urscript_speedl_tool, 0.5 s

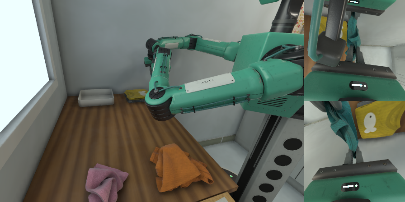R 24 245 1052, 6 91 40, -96 16 -22, 10. L 66 245 941, -2 76 65, 97 -14 18, 9. Base. Camera 1227, 3 41 91, 100 -8 0

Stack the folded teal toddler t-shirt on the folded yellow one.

speedl(in_tool([-0.060, 0.019, 0.026, 0.14, -0.10, -0.02]), a=5) # right
rq_move(241) # right
speedl(in_tool([0.048, -0.018, 0.045, -0.13, 0.11, 0.00]), a=5) # left
rq_move(242) # left
set_base([0.000, 0.000, 0.000])
